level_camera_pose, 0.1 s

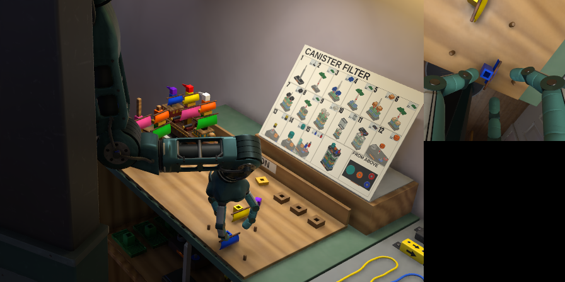R 98 830 1116, 14 99 1, 61 -7 -79, 54, tips 0 -35 153, 31 18 152, -31 18 153. Base. Camera 1705, 3 48 88, 100 -6 0
R524707529514599501561493421054t500500500i500500500m500500500 B500500500

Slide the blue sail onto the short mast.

R524709529514599502561493421054t500501500
